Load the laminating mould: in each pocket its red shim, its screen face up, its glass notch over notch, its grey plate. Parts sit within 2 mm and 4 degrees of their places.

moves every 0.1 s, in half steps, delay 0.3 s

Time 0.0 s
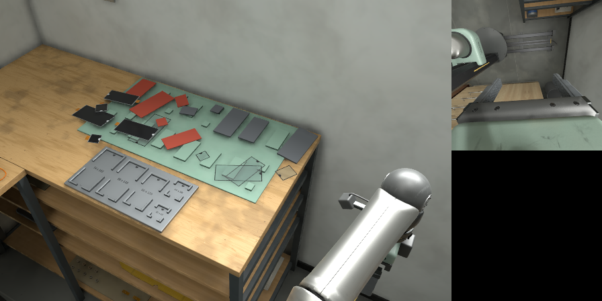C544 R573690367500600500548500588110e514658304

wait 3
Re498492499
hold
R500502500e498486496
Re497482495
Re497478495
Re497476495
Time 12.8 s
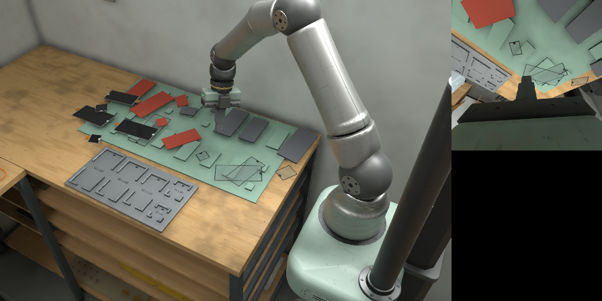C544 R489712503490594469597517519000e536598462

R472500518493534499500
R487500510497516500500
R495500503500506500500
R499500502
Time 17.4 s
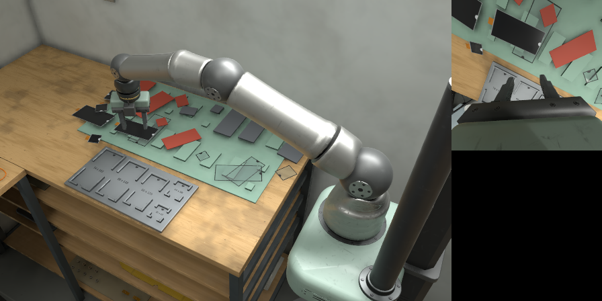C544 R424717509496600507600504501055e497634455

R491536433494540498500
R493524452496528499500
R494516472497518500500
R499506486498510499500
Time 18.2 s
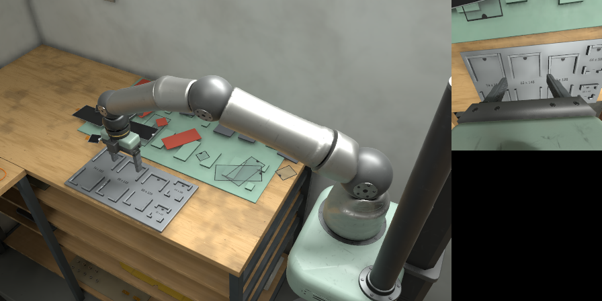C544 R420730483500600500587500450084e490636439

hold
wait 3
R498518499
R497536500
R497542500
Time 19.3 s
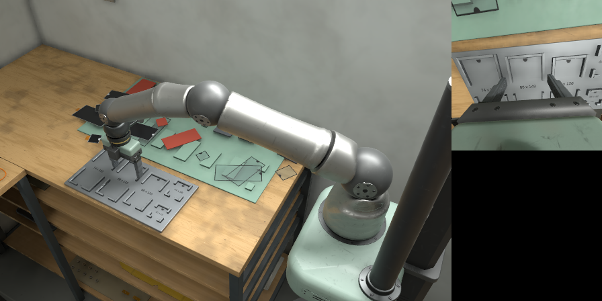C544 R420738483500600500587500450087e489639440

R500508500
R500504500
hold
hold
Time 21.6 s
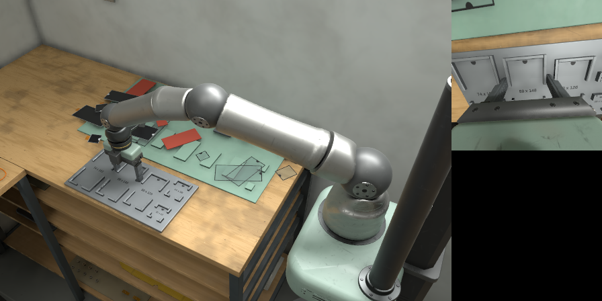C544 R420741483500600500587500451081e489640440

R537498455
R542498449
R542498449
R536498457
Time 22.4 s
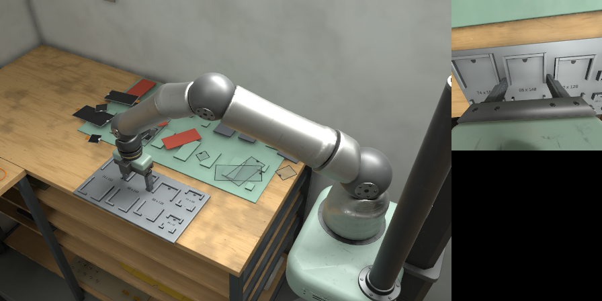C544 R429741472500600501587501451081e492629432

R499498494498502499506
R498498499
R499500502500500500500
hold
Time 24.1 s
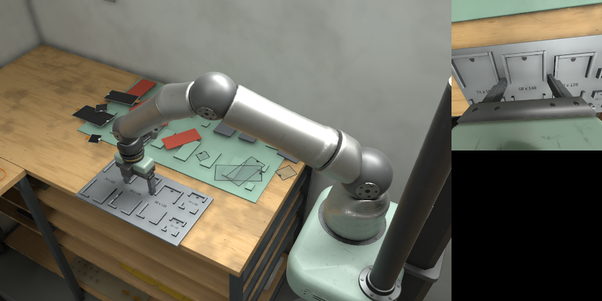C544 R431741470500600500587500450087e492628431

R537470572500516500493
R546480598500526500500
R551490604500534500495
R553496609500536500500
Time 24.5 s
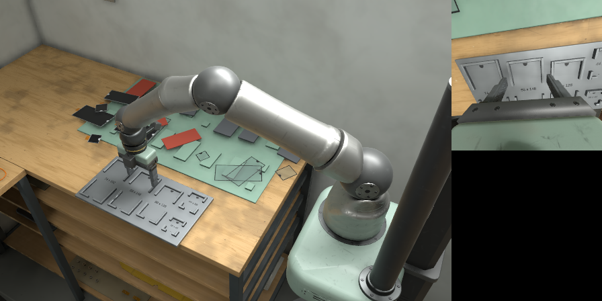C544 R434735476500600500585500447077e494625432

R555496610500536500500
R553496609500536500500
R551498604500534500500
R544498585500528500500
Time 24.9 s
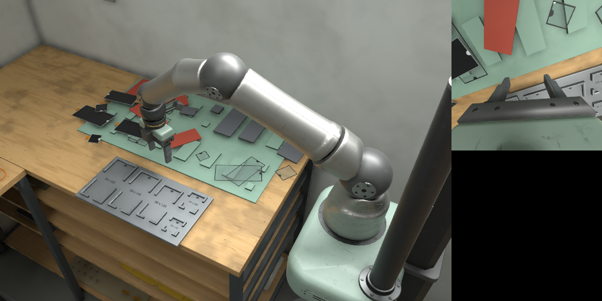C544 R446732499500600500568500427072e497624443

R533498564500522500497
R518498538500514500497
R509498520
R504500508500502500500
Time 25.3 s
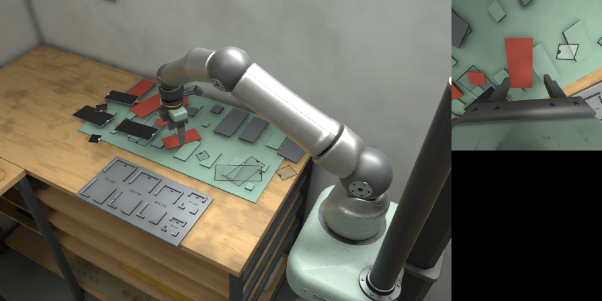C544 R457732522500600500547500412069e501628457

hold
hold
hold
R500518500
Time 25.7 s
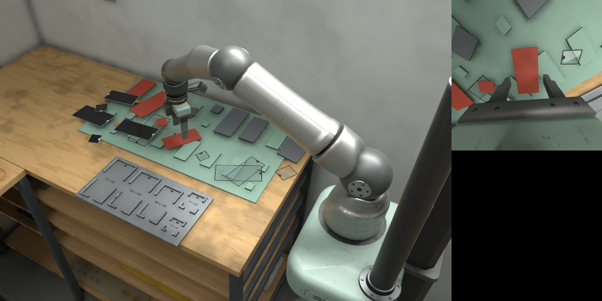C544 R458731524500600500545500410069e501629458

R500536500501502498500
R500538500
R498528499
R500520500
R500512500
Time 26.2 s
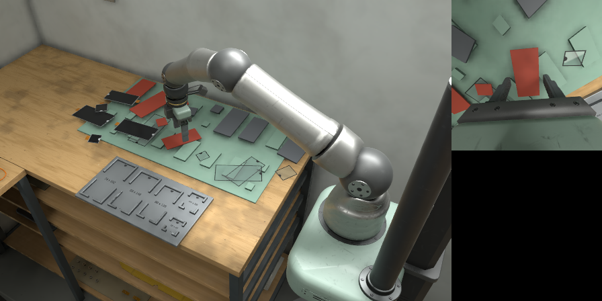C544 R458737524500600500544500410069e500632459

R500506500
hold
R500502500500500500487
hold
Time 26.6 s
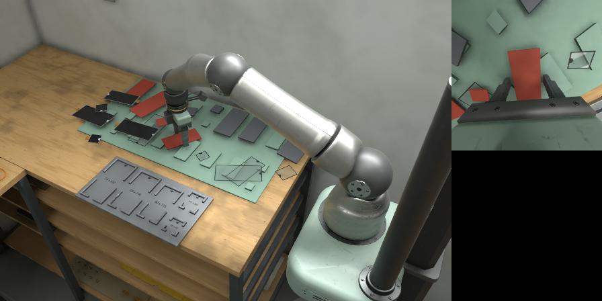C544 R458740524500600500544500410069e499634460

hold
hold
hold
R500502500500500500496
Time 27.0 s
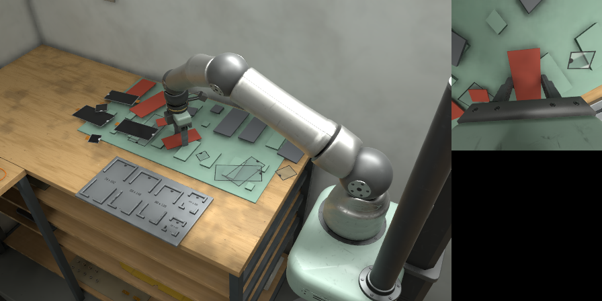C544 R458740524500600500544500410059e499634460

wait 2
R500486497
R499472489
R494466456500494500500
R490470421500486500500
R484482396500476500500
R485494386500470500500
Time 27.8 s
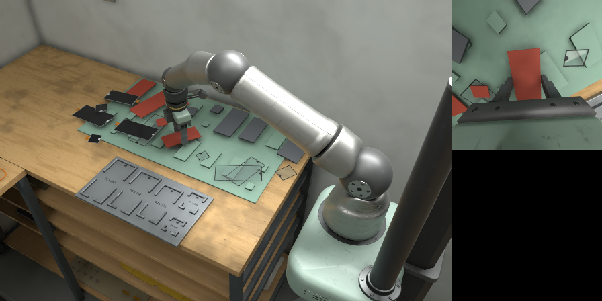C544 R458736522500600500544500410059e500631458

R485500384501468498500
R485500384500468497500
R484500381498468499500
R485500384500470500500
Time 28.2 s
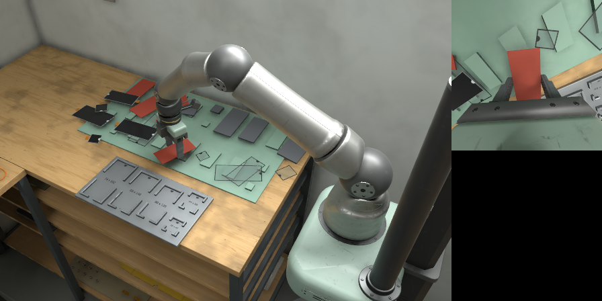C544 R455733499500600501561501421059e500620445

R485500384500470500500
R485500389500470500500
R489504410500478500500
R492508434498486499500
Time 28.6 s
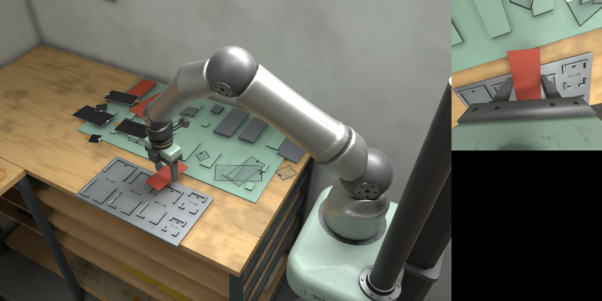C544 R451733473500600501578501438059e501613431

R494508464
R497506485500498500500
R499504494
R500502497
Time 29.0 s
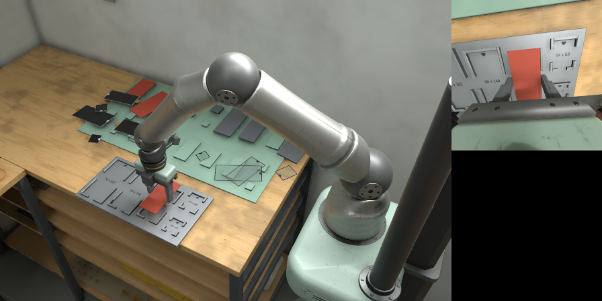C544 R448735454501600501587500450059e502611421

hold
hold
hold
R500512500
R500524500
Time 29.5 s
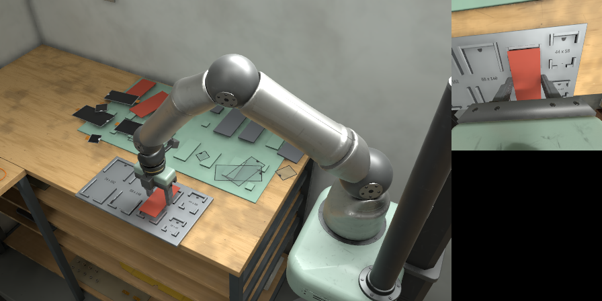C544 R448735453500600501587500450059e502611420

R500524500
R500516500
R500512500
R500510500500500500505
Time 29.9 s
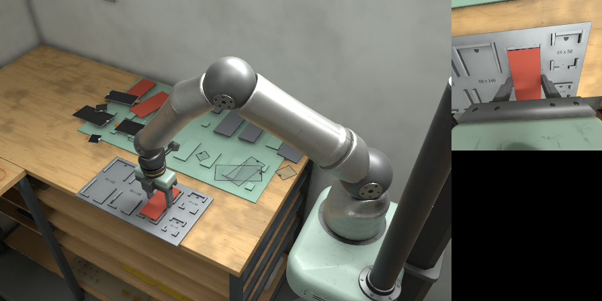C544 R448739453501600501587500450059e500613420

hold
R500500500500500500510
R500500500500500500507
hold
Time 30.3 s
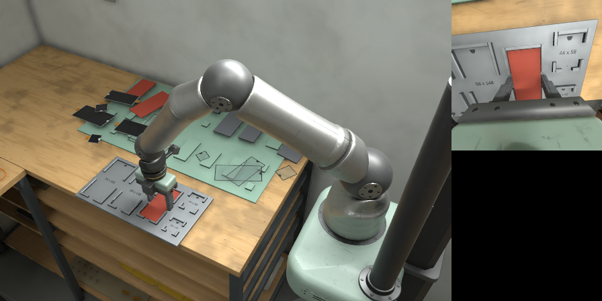C544 R448741453500600501587500450059e499615421

hold
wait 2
R503484503
R511468506
R539464522
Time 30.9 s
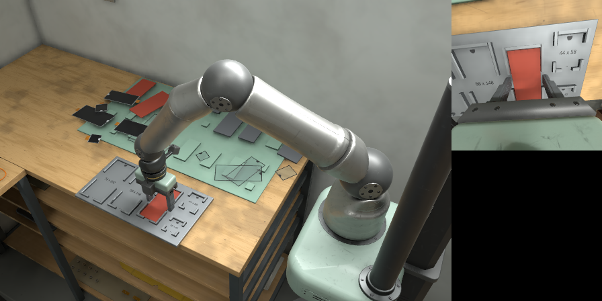C544 R448741453500600501587500450066e499615421

R568468540499502502504
R589480555500502503500
R599494559502502501503
R604500560502502501500
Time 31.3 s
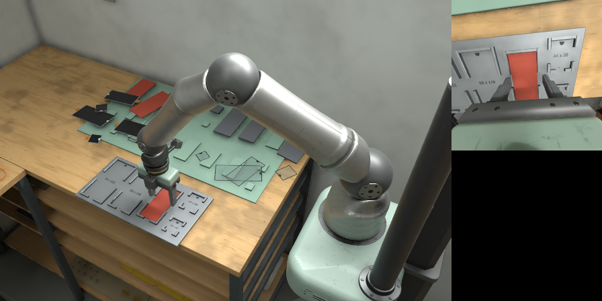C544 R452736455500600501587500450066e503610422

R604500562500502503503
R604500562500502503500
R602500561502502501503
R604498562502502501500
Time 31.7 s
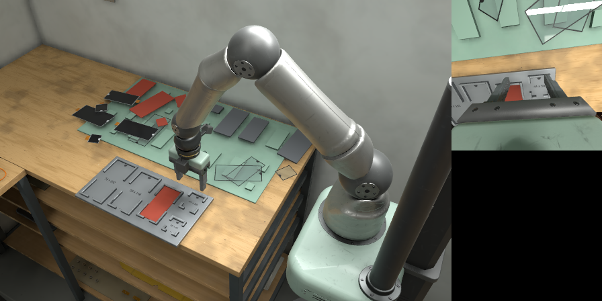C544 R474733468498600502586502449073e513601431

R604500560500502503500
R605500561500502503500
R604500562502502501504
R604500562502502501500
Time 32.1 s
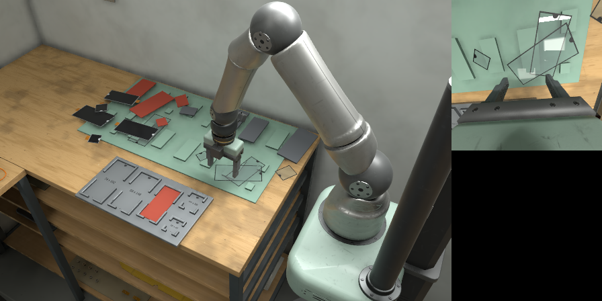C544 R497733482496600502585505448079e524596444

R602500561502502501500
R602500561500504503500
R602500561
R604500562502502501500
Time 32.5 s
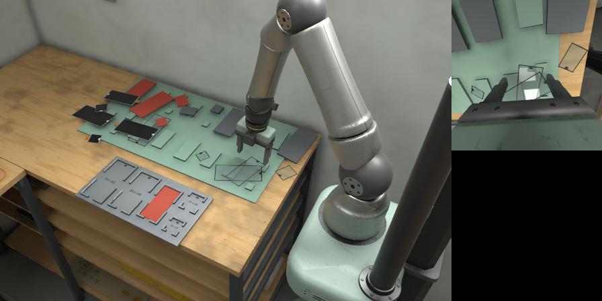C544 R520733496494600503584507447083e539593457

R599500559503502503500
R583500547
R562500535
R535500524500502500500
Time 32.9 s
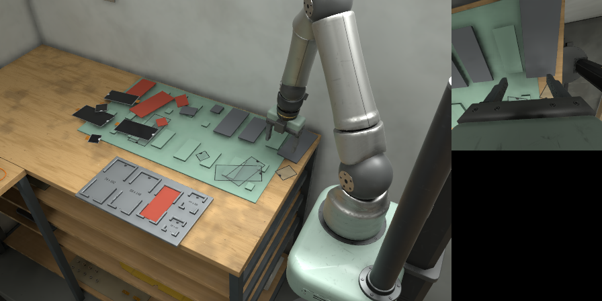C544 R544733509492600504583509445083e554593467

R518500512
R507500504
R502500501
hold
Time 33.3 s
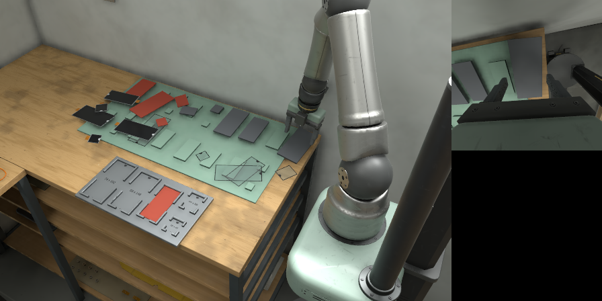C544 R558733518491599505582510444083e563595472

hold
hold
R495518496
R491534495502498501500
R494536498
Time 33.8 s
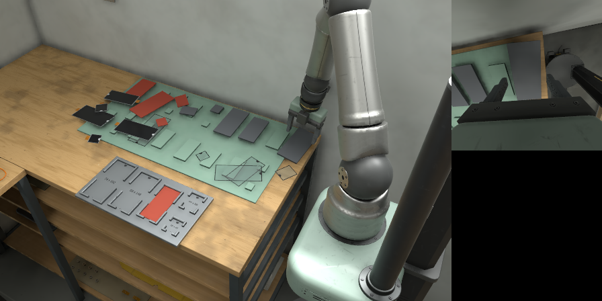C544 R559733518491599505582510444083e563595472

R498528499
R497520500
R497512500
hold
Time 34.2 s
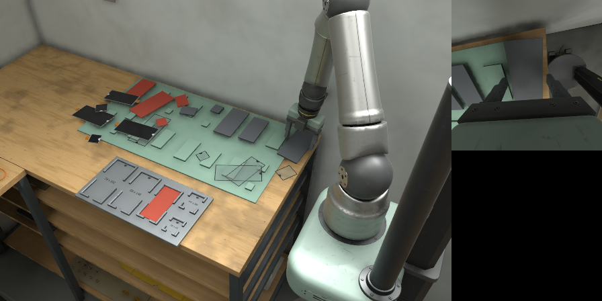C544 R558739518491599505583511445083e564598477

R500502500
R500500500500500500484
R500500500
hold
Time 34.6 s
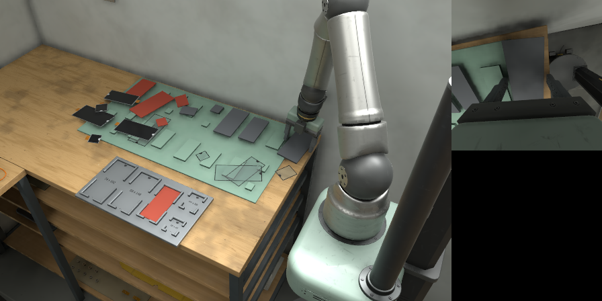C544 R557742518490599505583511445083e565600479

hold
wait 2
R499482502500500500490
R492464504
R464456512497494495500
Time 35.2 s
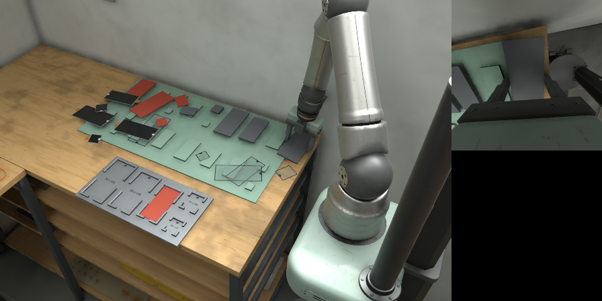C544 R557742518491599505583511445074e564600479

R436458525495490488500
R429482527495490488500
R440504523495490491500
R463512516497494495500
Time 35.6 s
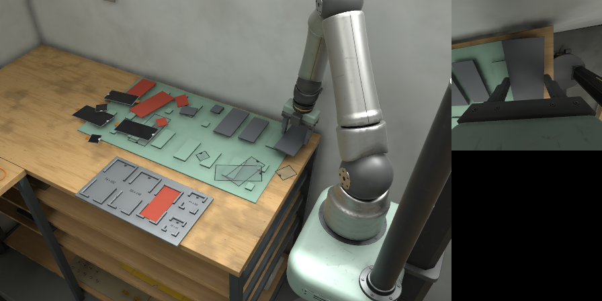C544 R552734520493600503585508447073e559597474

R481512508500498497500
hold
R499502502
hold
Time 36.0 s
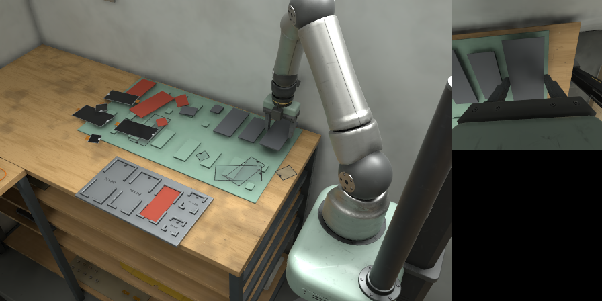C544 R541734524499600500588500452073e545601473

hold
R500512500
R500524500
R499522502
R500512500
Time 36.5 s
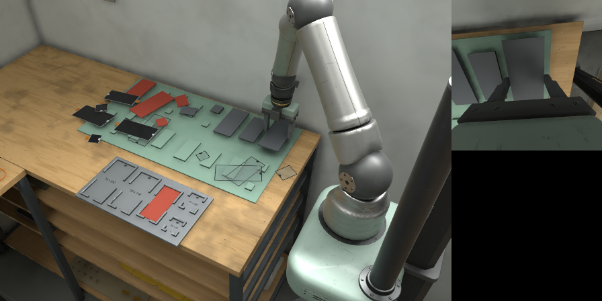C544 R540735524500600500588501452073e544602474

R500504500
R500502500500500500510
R500500500500500500507
R500500500
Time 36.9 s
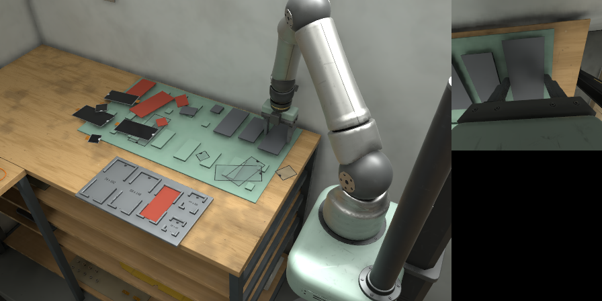C544 R540739524500600500588501452073e544604476

hold
hold
hold
R501484496
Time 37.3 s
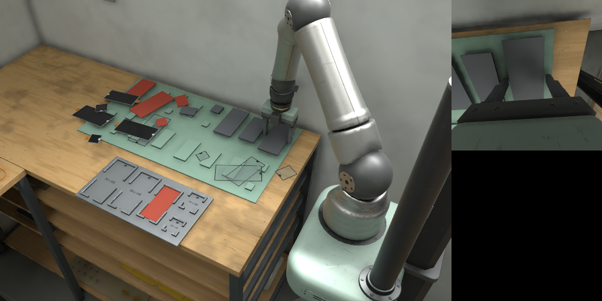C544 R540740524500600500588501452080e544604476

R506470484502502501492
R515468447500516503500
R523478410499534504480
R526488389499550504500
R530496385498556506494
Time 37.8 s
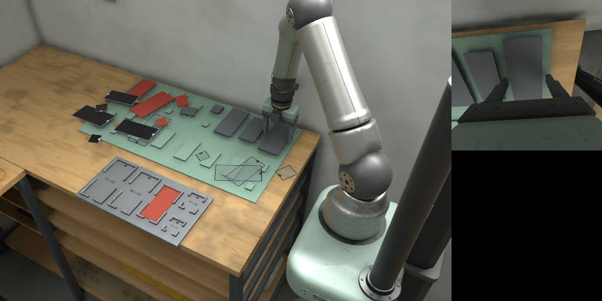C544 R541736523499600501587501451080e545601474

R526504402498548506500
R520508426497534503500
R511508455499518502500
R505506478
